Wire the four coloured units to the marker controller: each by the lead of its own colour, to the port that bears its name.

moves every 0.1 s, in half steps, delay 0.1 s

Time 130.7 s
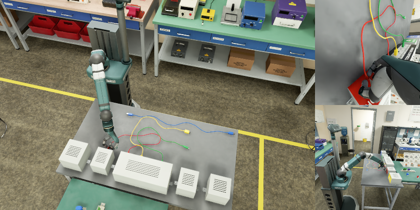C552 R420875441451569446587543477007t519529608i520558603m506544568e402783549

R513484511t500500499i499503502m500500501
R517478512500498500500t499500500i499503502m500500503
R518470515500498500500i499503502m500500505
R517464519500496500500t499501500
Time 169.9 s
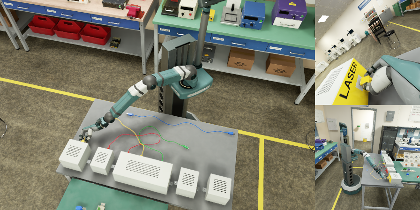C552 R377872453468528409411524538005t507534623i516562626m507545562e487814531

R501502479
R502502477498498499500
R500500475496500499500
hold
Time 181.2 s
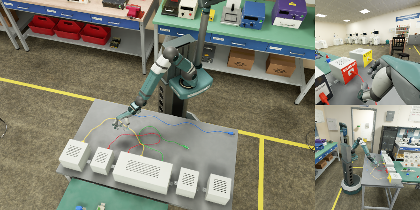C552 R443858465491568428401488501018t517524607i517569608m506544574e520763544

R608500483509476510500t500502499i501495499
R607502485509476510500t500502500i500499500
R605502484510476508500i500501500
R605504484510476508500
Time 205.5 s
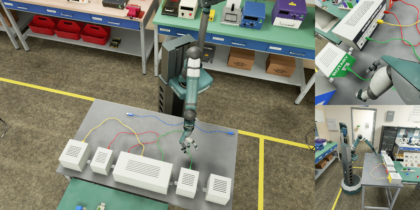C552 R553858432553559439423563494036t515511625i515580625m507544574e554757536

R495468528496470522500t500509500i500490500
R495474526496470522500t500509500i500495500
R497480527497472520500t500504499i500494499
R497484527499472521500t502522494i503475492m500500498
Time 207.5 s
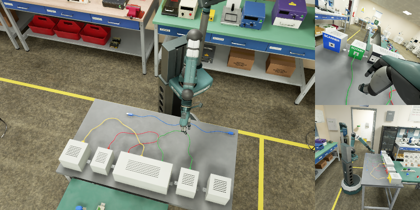C552 R548850463524595482452495412015t515525625i515567626m506544574e556748567

R501500526500474525500
R501500528500472525500
R500498525500474525500
R500500517499484515500
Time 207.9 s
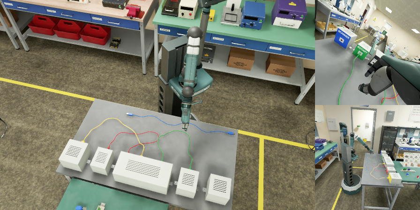C552 R548850469508598485473487405015t515525625i515567626m506544574e557748573

hold
hold
hold
hold
B500500504
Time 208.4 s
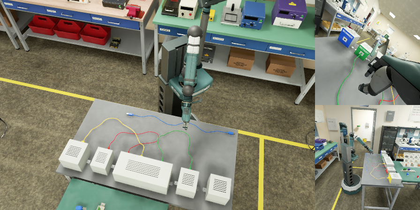C552 R548850470505599484477486404015t515525625i515567626m506544574e557748575

B500500512
B500500522
B500500530
R500498500 B500500537
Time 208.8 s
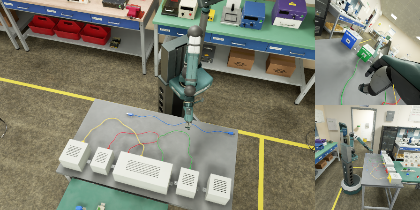C552 R553850470506599485482486403015t515525625i515567626m506544574e558748576

B500500545
R502500501 B500500553
B500500559
B500500564
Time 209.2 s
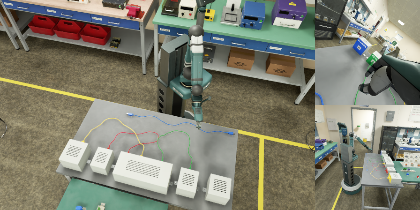C552 R570850472508599486496486401015t515525625i515567626m506544574e559748577

B500500569
B500500574
B500500578
B500500580
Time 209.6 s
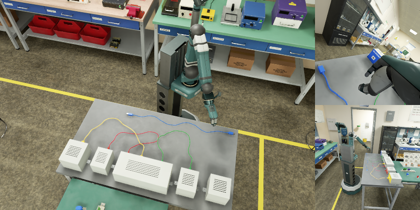C552 R594850479511599488517486402015t515525625i515567626m506544574e561748579

R502500501 B500500581
B500500582
B500500582
B500500582
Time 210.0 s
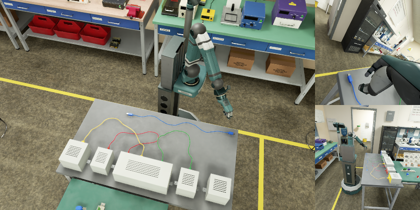C552 R620850493513599491541486410015t515525625i515567626m506544574e563748582

B500500579
B500500576
B500500573
B500500568
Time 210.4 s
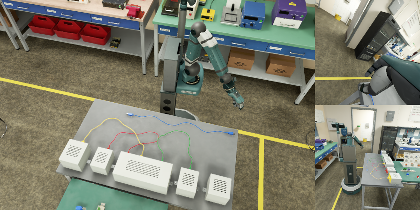C552 R640850513515599494561486422015t515525625i515567626m506544574e564748586

B500500562
R501500498 B500500557
B500500550
B500500542
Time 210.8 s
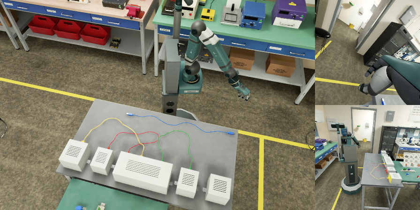C552 R653850530516599497574486434015t515525625i515567626m506544574e564748589

B500500534
R498500499 B500500527
B500500518
B500500509
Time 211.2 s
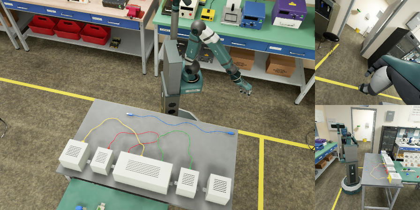C552 R657850541516599499580486442015t515525625i515567626m506544574e564748590

R501500498500500500500 B503500503
B511500500
B522500499
B533500499
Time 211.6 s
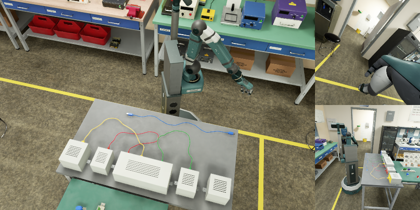C552 R661850542516599499581486443015t515525625i515567626m506544574e566748591

B543500500
B552500500
B558500500
B563500500
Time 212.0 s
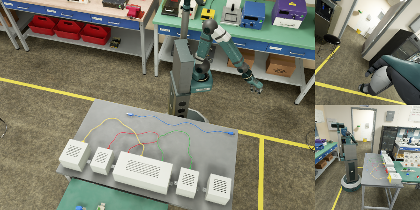C552 R680850545516599499581486442015t515525625i515567626m506544574e584748593

B565500499
B566500499
B565500499
B561500500
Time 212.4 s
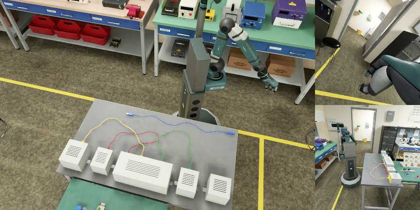C552 R708850549516599499580486442015t515525625i515567626m506544574e611748597

B554500500
B547500500
B538500499
B528500500
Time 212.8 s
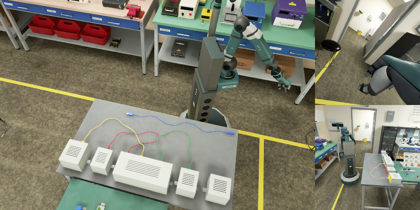C552 R731850552516599499580486442015t515525625i515567626m506544574e635748601

B516500500
B506500499
B501500494
B499500486
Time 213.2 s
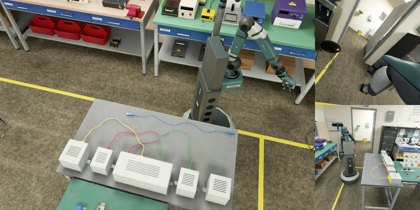C552 R737850553516599499580486442015t515525625i515567626m506544574e643748602

B500500477
B500500469
B500500461
B500500453
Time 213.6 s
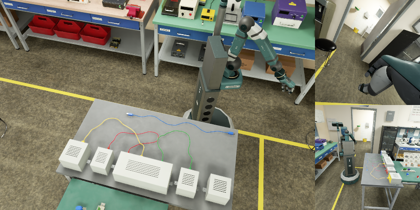C552 R733850545516599497576486436015t515525625i515567626m506544574e643748601

R498500499 B500500446
R499500497 B500500440
B500500435
B500500430
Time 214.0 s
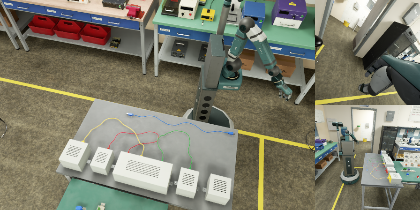C552 R722850528515599495564486424015t515525625i515567626m506544574e643748599

B500500426
B500500422
B500500420
B500500418
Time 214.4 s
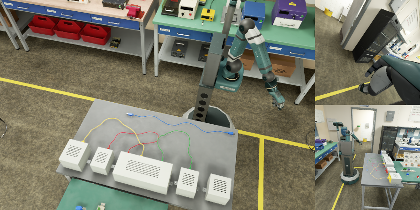C552 R703850508514599491545486412015t515525625i515567626m506544574e643748596

B500500418
B500500418
B500500420
B500500421
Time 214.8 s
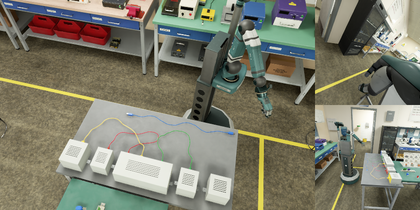C552 R678850493511599488522486403015t515525625i515567626m506544574e641748592

B500500424
B500500428
B500500433
B500500439
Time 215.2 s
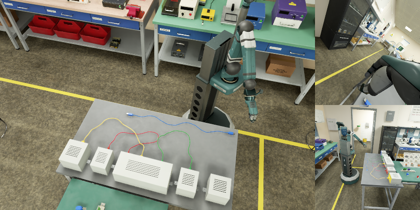C552 R653850485508599486500486401015t515525625i515567626m506544574e639748590

B500500445
B500500452
R500500500 B500500459
B500500467
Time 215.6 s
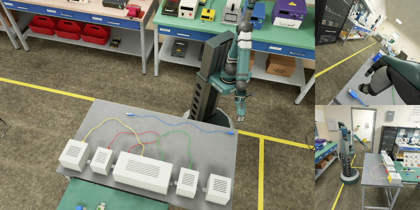C552 R634850482506599485484486402015t515525625i515567626m506544574e637748588

B500500475
R500500500 B500500483
R502500501 B500500492
hold
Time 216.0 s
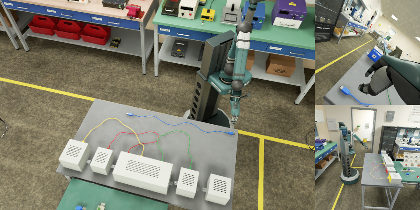C552 R626850482505599485477486404015t515525625i515567626m506544574e636748587

hold
R500538500507500498500 B500500500
R501578498516500497500
R501594496518500496500
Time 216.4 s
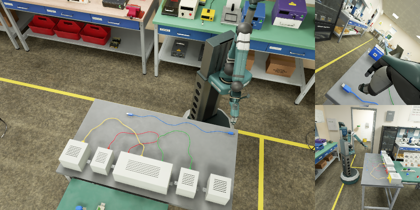C552 R626856483506599488477490403015t515525625i515567626m506544574e636748585

R501584498516500497500
R501552503511500498500
hold
R499500502500500500500
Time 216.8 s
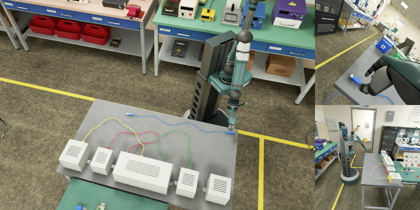C552 R627870482507600499476501403015t515525625i515567626m506544574e634750568

hold
R501504498
R503520486
R505538474500498500500
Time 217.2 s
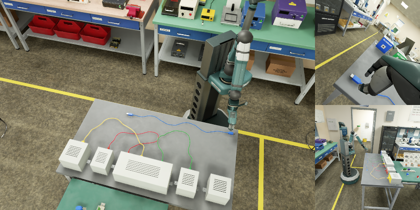C552 R627871482507600498477500403015t515525625i515567626m506544574e634750568

R504542476
R502536488
R501530498
R502526501
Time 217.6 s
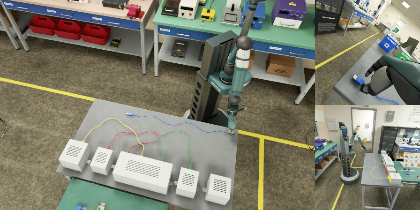C552 R627879478507600499478500403015t515525625i515567626m506544574e633753557

R502516501
hold
hold
hold
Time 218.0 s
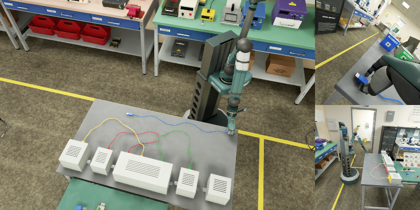C552 R628882478508600499478500403015t515525625i515567626m506544574e632755554

Rt500507500i500494500
hold
Rt500506500i501494500
Rt500506500i501494500
Rt500506500i501494500
